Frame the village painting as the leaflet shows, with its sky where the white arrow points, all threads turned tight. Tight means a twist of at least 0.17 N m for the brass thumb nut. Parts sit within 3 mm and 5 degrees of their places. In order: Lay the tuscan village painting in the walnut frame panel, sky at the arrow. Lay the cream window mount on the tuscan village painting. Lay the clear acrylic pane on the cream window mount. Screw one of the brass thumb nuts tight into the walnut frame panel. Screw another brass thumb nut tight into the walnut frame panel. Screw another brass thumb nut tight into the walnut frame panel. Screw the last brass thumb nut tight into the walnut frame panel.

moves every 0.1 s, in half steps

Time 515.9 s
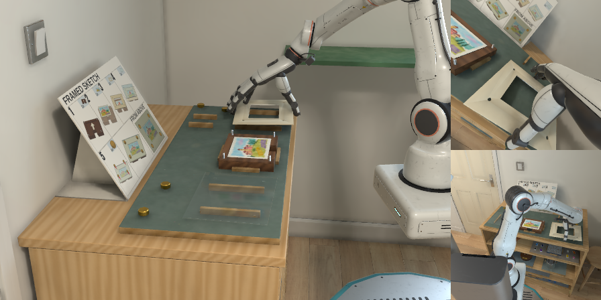C522 R534643688497600500400497501136t522467666i535686655m505676674r478688655l461634652e624531620

R500484496
R499470490
R495462476
R492466460
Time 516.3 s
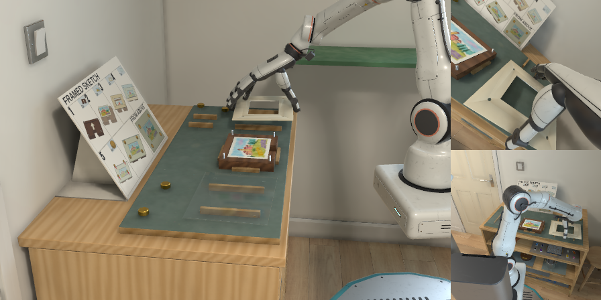C522 R533638686497600500400497502136t522467666i535686655m505676674r478688655l461634652e626530617

R489478437
R486492421
R485500415498502500500
R483498413498502502500
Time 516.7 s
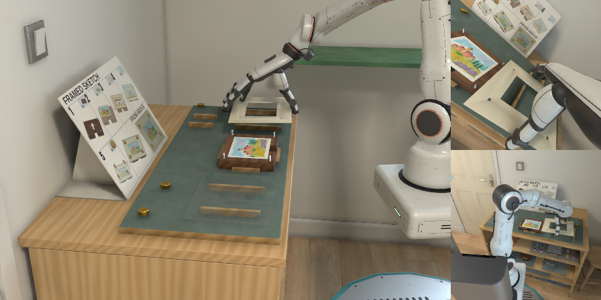C522 R530636670498600500400498503136t522467666i535686655m505676674r478688655l461634652e631528608

R483498411
R483498409500500502500
R485498413
R485498413498502502500
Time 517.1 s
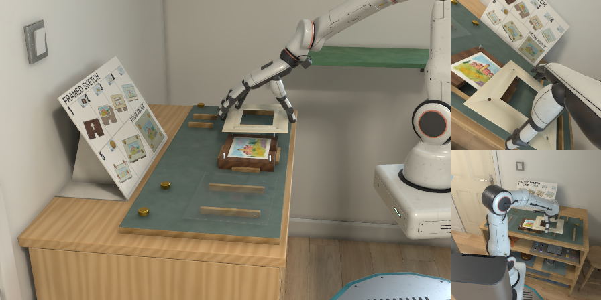C522 R526636651497600500400497503136t522467666i535686655m505676674r478688655l461634652e637527601

R485498413
R483498411
R483498413498500502500
R484498417
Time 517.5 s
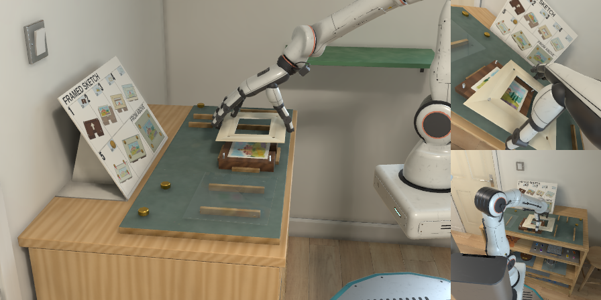C522 R522636632496600500400496505136t522467666i535686655m505676674r478688655l461634652e642526597

R486498425498502502500
R489500439
R492510458
R495518474
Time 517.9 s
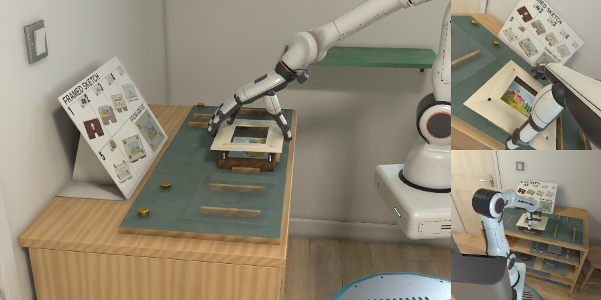C522 R520637618496600500400496506136t522467666i535686655m505676674r478688655l461634652e644526596

R499514488
R500504496
hold
hold
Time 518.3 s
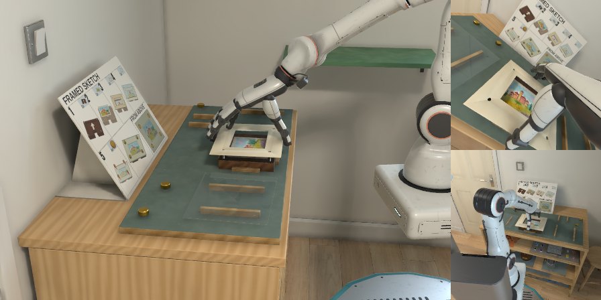C522 R519639617495600499400496506136t522467666i535686655m505676674r478688655l461634652e643526597

hold
hold
R502498502
hold
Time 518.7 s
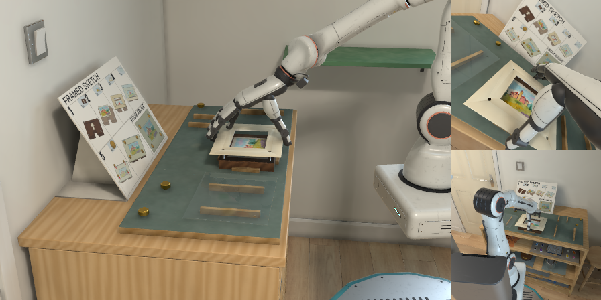C522 R520639617495600499400495506136t522467666i535686655m505676674r478688655l461634652e643526597

hold
R500500500
hold
hold
R502504502502500502500
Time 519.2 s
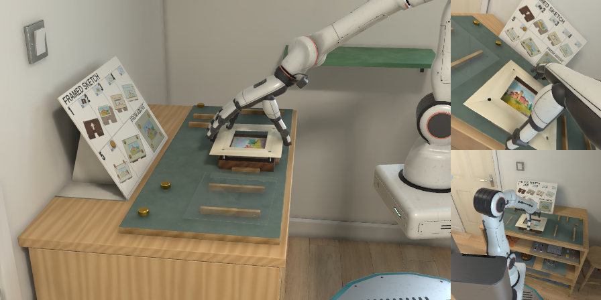C522 R519639617495600499400495506136t522467666i535686655m505676674r478688655l461634652e643526597

R504508502
R504508500
R502506500
R500506500
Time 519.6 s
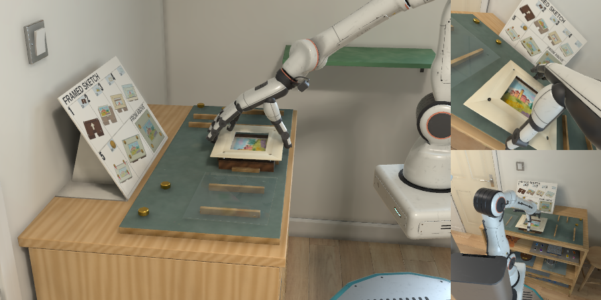C522 R520641617495600500400495506136t522467666i535686655m505676674r478688655l461634652e642526597

R500506500
hold
hold
hold
R500502502
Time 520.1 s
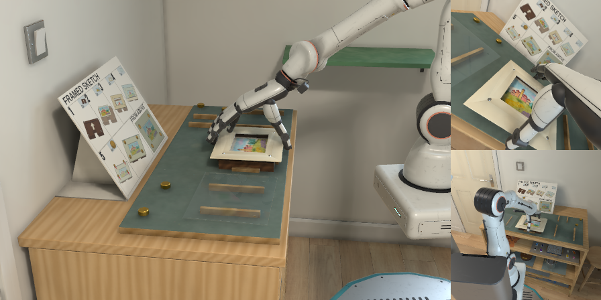C522 R520642617495600500400495506136t522467666i535686655m505676674r478688655l461634652e642526597

R500508500
R502510500
R502508500
R502508500
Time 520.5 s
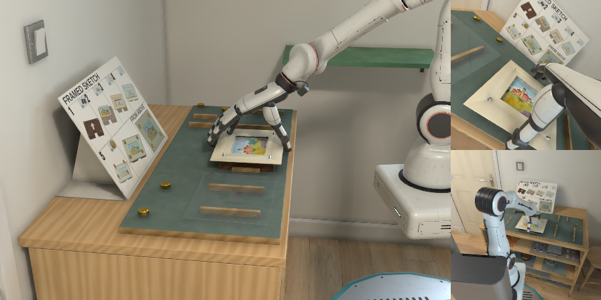C522 R520644617495600500400495506136t522467666i535686655m505676674r478688655l461634652e640526597

R500508500
hold
hold
hold
R502500500t500503501m500495502
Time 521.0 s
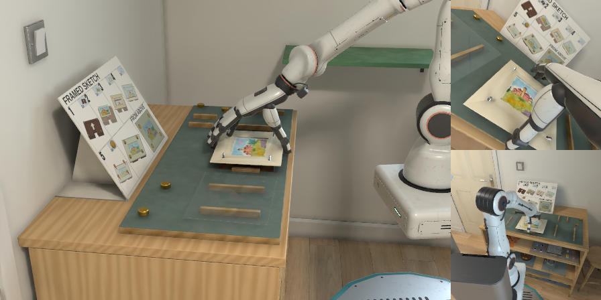C522 R520645617495600500400495506136t522467666i535686655m505676674r478688655l461634652e640526597

Rt500499500m500500501
Ri500501499m500501499r500501499l500501500
Rt500498499i500502498m500502498r500502498l500502499
Ri500503497m500502498r500503497l500503499
Rt500496497m500502498r500502498l500505498
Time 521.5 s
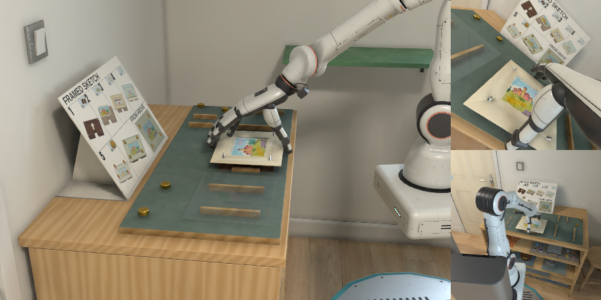C522 R520645617494600500400495506136t522464665i535688654m505678673r478690654l461634652e640526597

Rt500492492i498500497m500500493r502498497l499512494
Rt500486488i497500496m500505487r504492498l500515491
Rt499489489i496502493m500507480r503501491l499526482
Rt499493493i497500494m500509482r502498494l498527479
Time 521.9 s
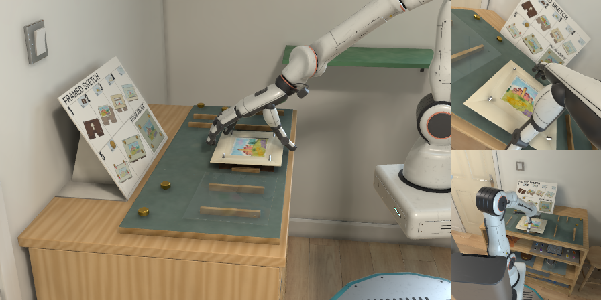C522 R520645617494600500400495506136t522452654i532688649m505682660r481684650l461649644e640526597

Rt499496495i498498497m500504488r501502493l496526477
Ri499496500l495520478
Rm500499499
Rt500499499
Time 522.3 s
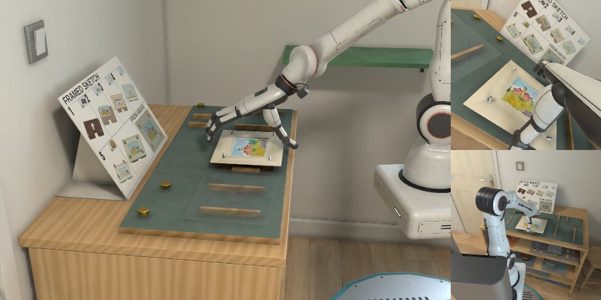C522 R520645617494600500400494506136t521448649i530685646m505686648r482686643l457676620e640526597

hold
Rl499503496
R500492500i500500501
R500478500
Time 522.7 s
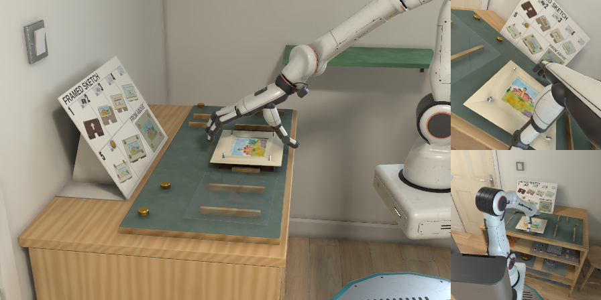C522 R520644617495600500400495506136t521447649i530685647m505686648r482686643l456679616e640526597

R500464500
R502454500
R502452500
R500460502
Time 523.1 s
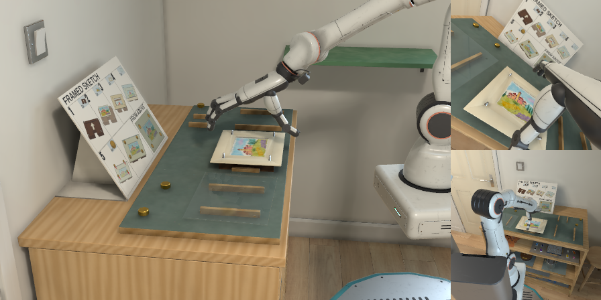C522 R520636617494600500400494506136t521447649i530685647m505686648r482686643l456680615e645526596

R500474502
R500488500
hold
hold
hold
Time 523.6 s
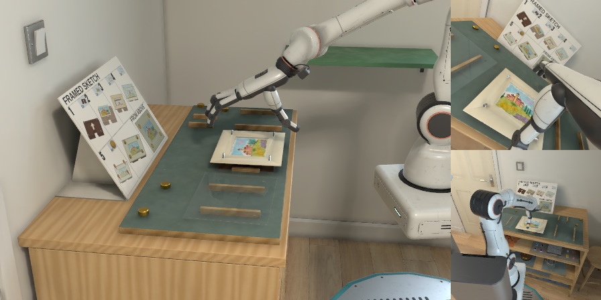C522 R520633617494600500400495506136t521447649i530685648m505686648r482686643l456680615e647526595

R499492488t500506504i500493507m500494506r500493507l502495507
R498484472t500510509i500487512m500488512r500488512l503490512
R496488454502500500500t500512512i500486513m500488512r500487513l504489513
R493496438t500512510i500487511m500488511r500487511l503490511
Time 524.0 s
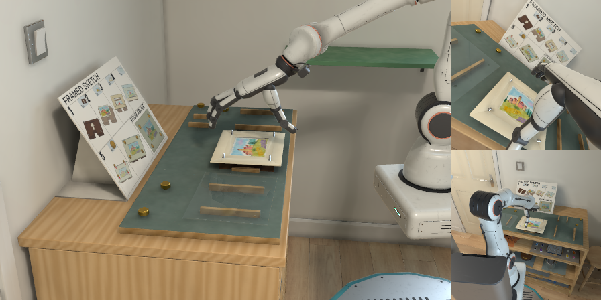C522 R519631613495600500400495506136t521454655i529676656m505678657r482678652l458673624e648526595

R490500423500500500500t500511507i500488510m500488510r500487510l502490509
R490498417t500510506i500489509m500488510r500488509l501489510
R491498415498502500500i500496504m500495504r500496504l500496504
R491498415t500504503i500496503m500495504r500496503l500497503
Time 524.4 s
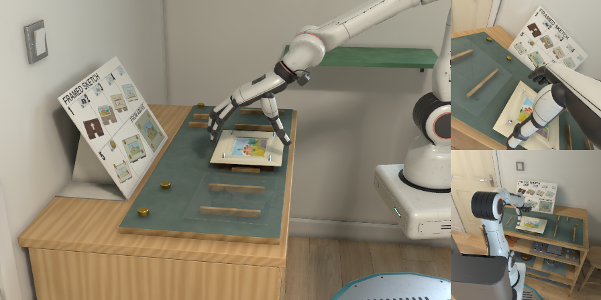C522 R517631596495600501400495507136t521468665i529662669m505663670r482663664l460660636e648526597

R491500413498500498500t500502501l500498502
R491500413498500498500t500502501m500497502
R489500415498502500500i500498501
R489500415498502500500t500504500i500494502m500497500
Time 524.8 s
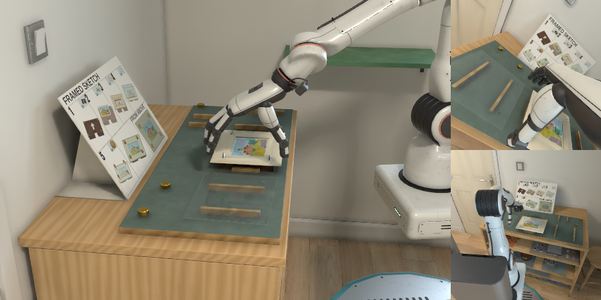C522 R515631575496600501400496508136t521472668i529659671m505660672r482660666l461656640e643526597

R491500415t500499500i501500500m501500500
R492500417t500501501m500501500
R490500417498500498500t500499501
R490504421
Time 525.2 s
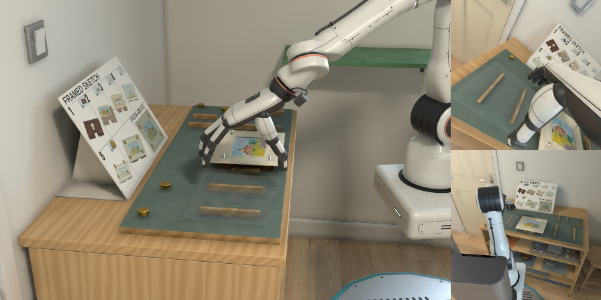C522 R512631557497600501400497509136t521473669i530659671m506660672r482660666l461656640e635527594

R493524438498500500500
R496544458498500500500
R499546480
R500538492
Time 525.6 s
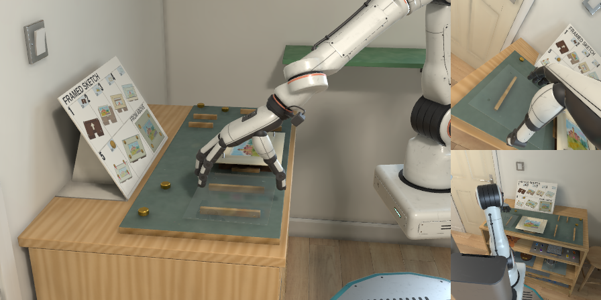C522 R511639546498600501401498510136t521474669i530659671m506660672r482660666l461656640e628528589

R502520500
R502506502
hold
hold
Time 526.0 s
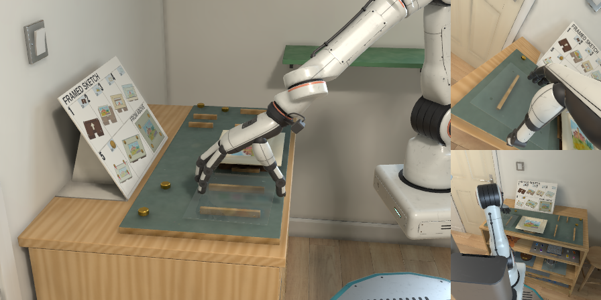C522 R511641546498600501400498510136t521474669i530659671m506660672r482660666l461656640e626528589

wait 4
R502496502
hold
R500498502
R500500502
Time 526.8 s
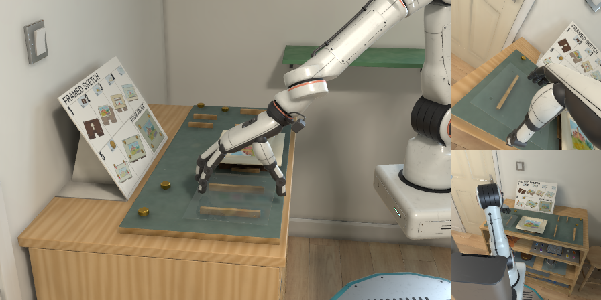C522 R511641546498600501400498510136t521474669i530659671m506660672r482660666l461656640e627528589

Ri503511495m500507499r497510496l499492506
Ri503512494m501513496r497512495l497492506
Ri503512494m501513496r497511495l497492506
Ri502512493m500513495r499507497l499492505
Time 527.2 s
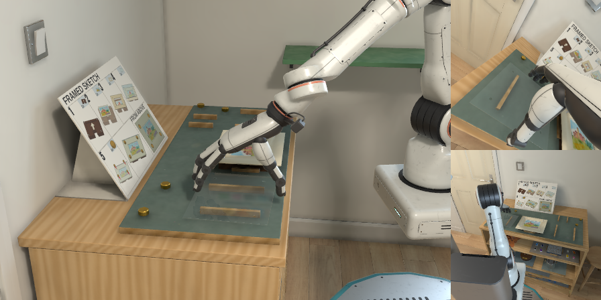C522 R511641546498600501401498510136t521473669i533671665m506671669r480671662l458647646e627528589

Ri501510494m500510496r499505498
Ri501509495m500508497r499504499l502493504
Ri500506497m500506499r499504499l502495502
Ri500505497m500504499r500504499l502494502
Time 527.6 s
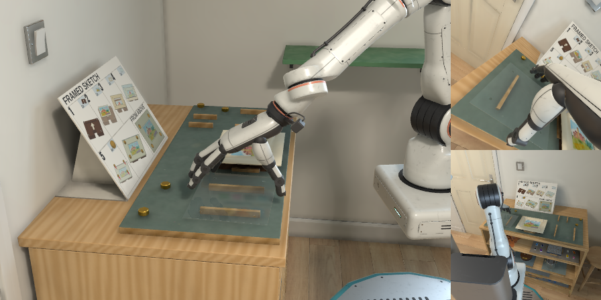C522 R511641546498600501400498510136t521473669i535683658m506683665r478677660l460638651e627528589

Ri500503497m500504499r500504498l501496502
Ri500504497m500505499r500504498
Ri501505496m500504499r500504498
Ri501505496m500504499r500503499
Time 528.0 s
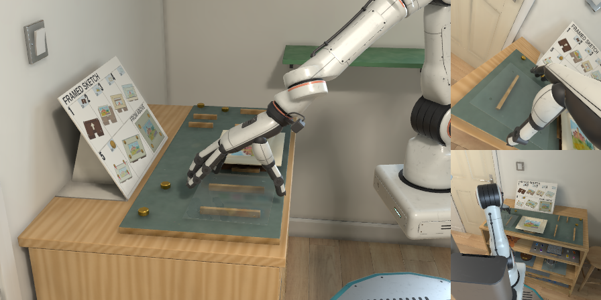C522 R511641546498600501400498510136t521473669i535686656m506689664r478683657l461633653e627528589

Rm500504498r500503499
R502504502r500503499
R502512502m500504499r500503498
R502520504
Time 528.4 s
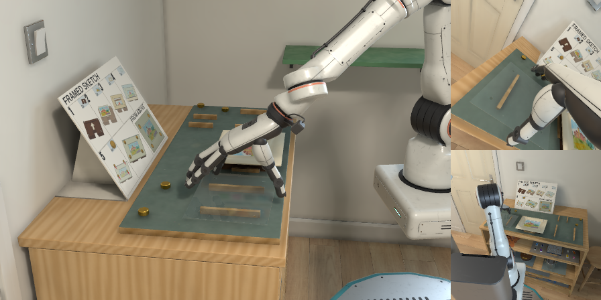C522 R511643546498600501401498510136t521473669i535689654m506693662r478687656l461633653e626528589

R502522504m500503499
R502522504500502500500m500504498
R502522502m500504498
R500516502m500504498
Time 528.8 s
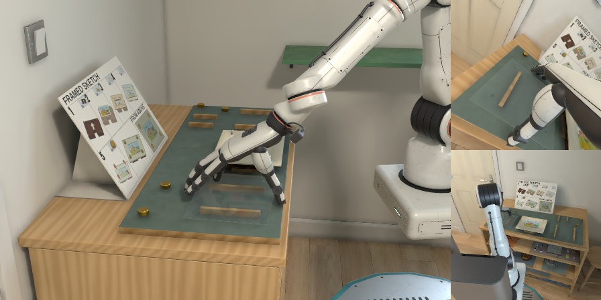C522 R511647547498600501401498511136t521473669i535689654m506697660r478688655l461633653e623529587

R500506502m500503498
Rm500503498
Rm500503498
hold
Rm500489508
Rm499489508
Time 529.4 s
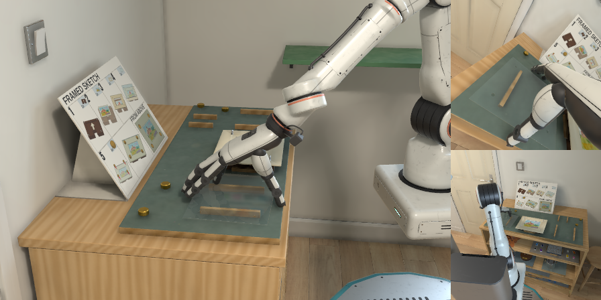C522 R511649547498600501401498511136t521473669i535689654m506701659r478688655l461633653e623529587

Rm499489508
Rm499489507
Rm500488506
Rm500488506
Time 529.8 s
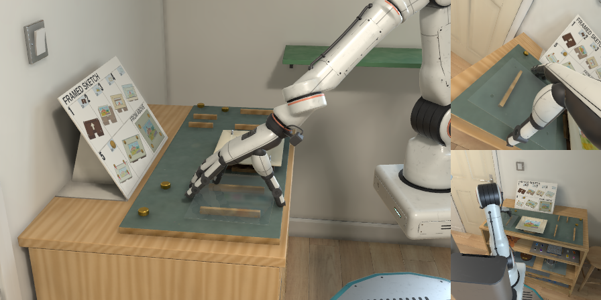C522 R511649547498600501401498511136t521473669i535689654m505686669r478688655l461633653e623529587

Rm500488506
Rm500488506
Rm500488506
R504500502498500500500m500488505
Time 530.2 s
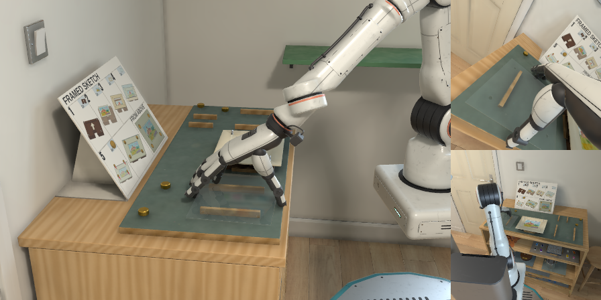C522 R511649547497600501401497510136t522470668i535689654m505680672r478688655l461633653e623529587

hold
R502500502t500505502
hold
R500498500
R500494500
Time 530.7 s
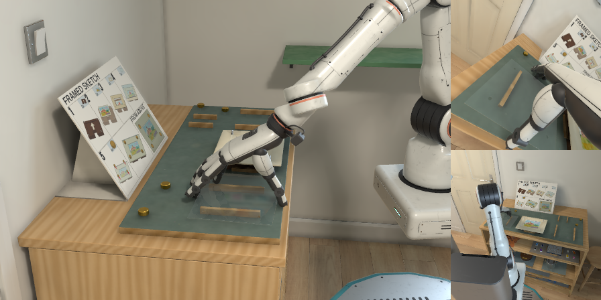C522 R511648547497600500401497510136t522469667i535689654m505678672r478688655l461633653e623529587

R500488500
R502484502
R502480502
R502478502
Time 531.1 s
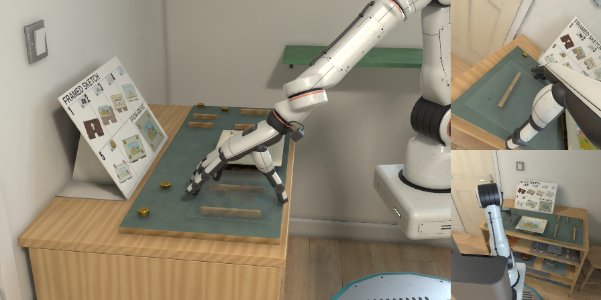C522 R511646547497600500401497511136t522468667i535689654m504677673r478688655l461633653e625528588

R500480500
hold
hold
R502498502
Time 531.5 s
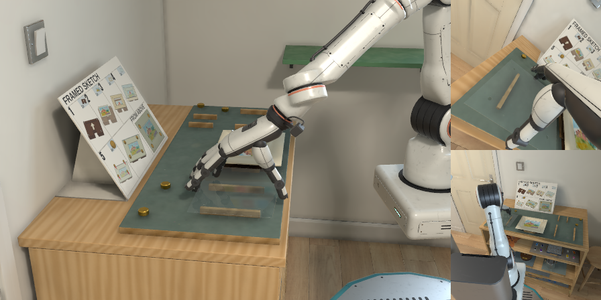C522 R511644546498600500401498511136t522468667i535689654m504677673r478688655l461633653e626528588

hold
R502490504
R502476506
R503466516
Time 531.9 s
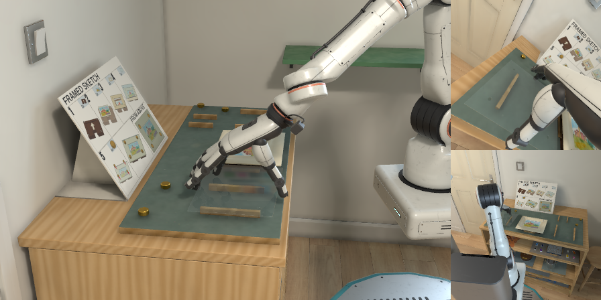C522 R511642547498600500401498511136t522468667i535689654m504677673r478688655l461633653e627528589

R504462530
R507472550
R510484569500498500500
R512496581
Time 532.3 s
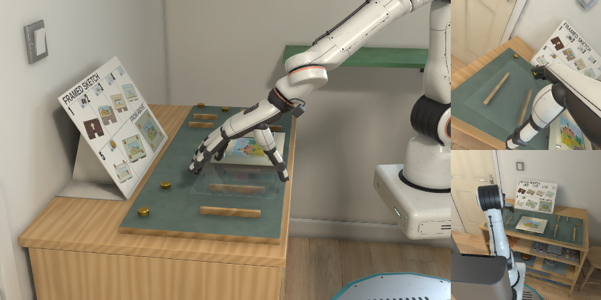C522 R512636557498600500400498510136t522468667i535689654m505677673r478688655l461633653e633527593

R513498587
R513498589502500502500
R513496591502498502500
R513496591
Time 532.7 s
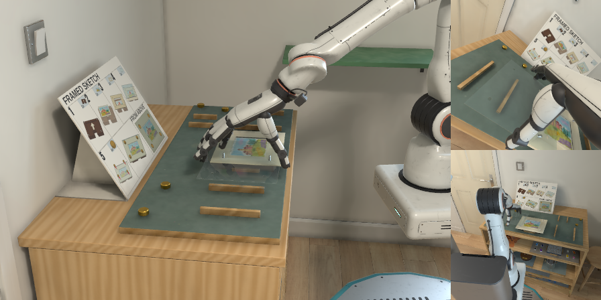C522 R514636574497600500400497509136t522468667i535689654m505677673r478688655l461633653e641526596

R513498589
R511498587502500502500
R513498589
R513496591502498500500
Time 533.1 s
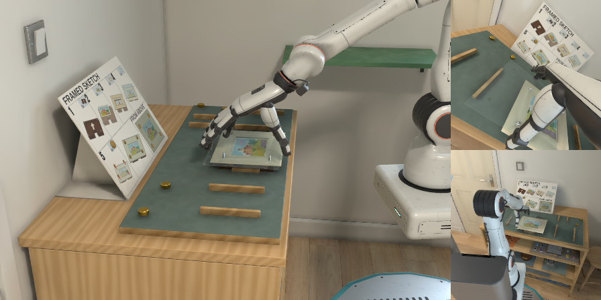C522 R517636595495600499400496508136t522468667i535689654m504677673r478688655l461633653e646526597

R511498587
R510500579
R510500569
R509506553
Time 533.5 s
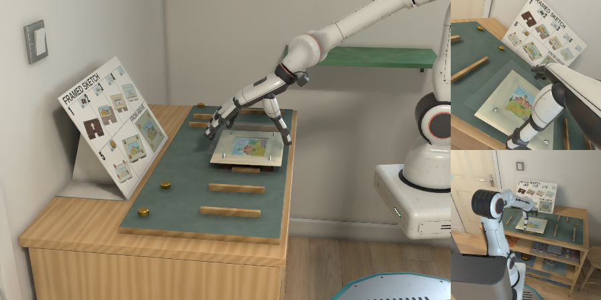C522 R519636611496600499400496507136t522468667i535689654m504677673r478688655l461633653e645526596

R506518534
R503520518502498500500
R504510508
R502500502
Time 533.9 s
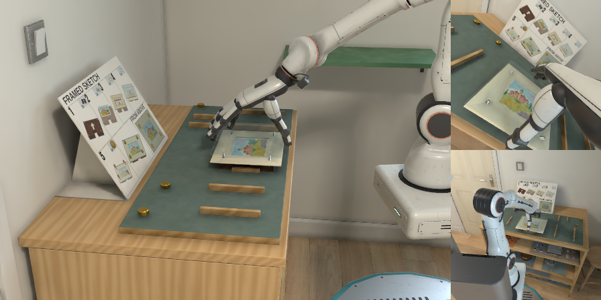C522 R520639617496600499400496506136t522468667i535689654m504677673r478688655l461633653e643526596

hold
hold
hold
hold
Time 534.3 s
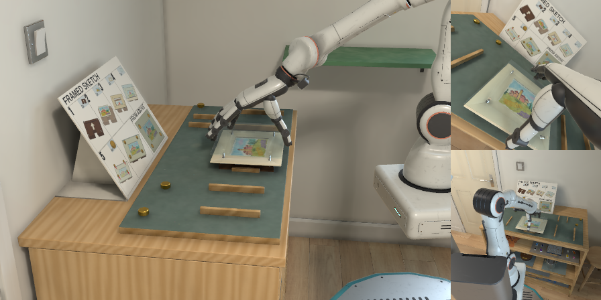C522 R520639617496600500400496506136t522468667i535689654m504677673r478688655l461633653e643526596

R500498498
hold
hold
hold
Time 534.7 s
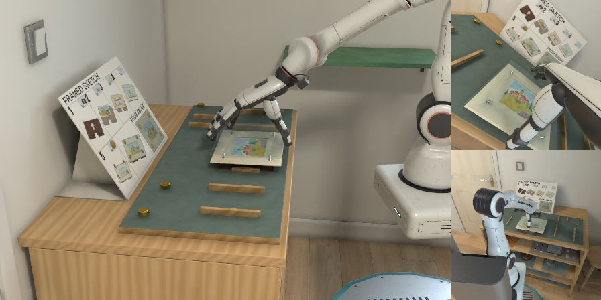C522 R520639617496600500400496506136t522468667i535689654m504677673r478688655l461633653e643526596

R502504500500500502500
R502508500
R502508502
R500506502
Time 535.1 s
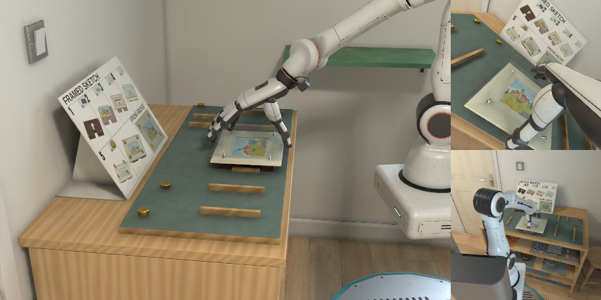C522 R520641617495600500400495506136t522468667i535689654m504677673r478688655l461633653e643526597

R500506500
R502504500
R502502500
hold
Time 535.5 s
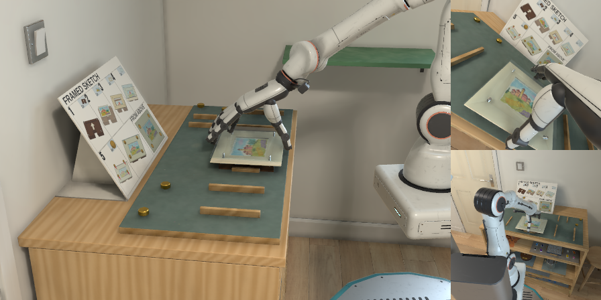C522 R520642617495600500400495506136t522468667i535689654m504677673r478688655l461633653e642526597

hold
hold
R502504500
R502508500
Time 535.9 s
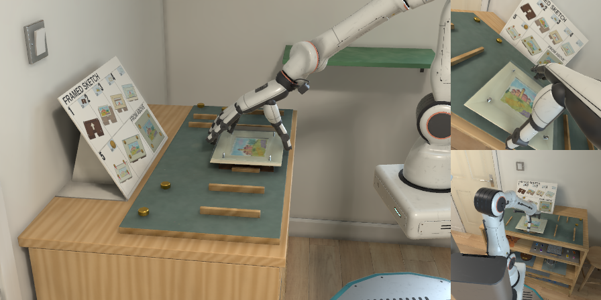C522 R520643617495600500400495506136t522468667i535689654m504677673r478688655l461633653e642526597

R502510502
R502508502
hold
R500500500
